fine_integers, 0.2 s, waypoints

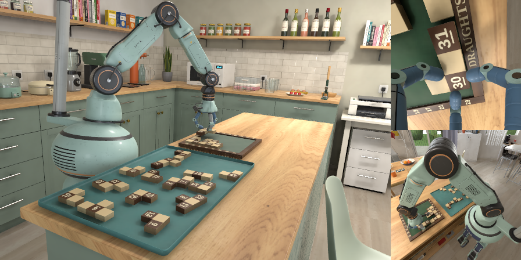R 364 -289 899, 1 0 -100, 71 70 1, 36, tips 0 -28 134, 22 12 133, -22 12 133. Base. Camera -941 -890 1245, 87 44 -24, 46 -89 5
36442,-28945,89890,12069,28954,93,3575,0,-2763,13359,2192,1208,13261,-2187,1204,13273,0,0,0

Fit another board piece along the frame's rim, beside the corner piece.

36337,-28933,89977,12061,28931,103,2104,0,-2306,13152,1702,878,12981,-1675,896,13053,-161,2,1
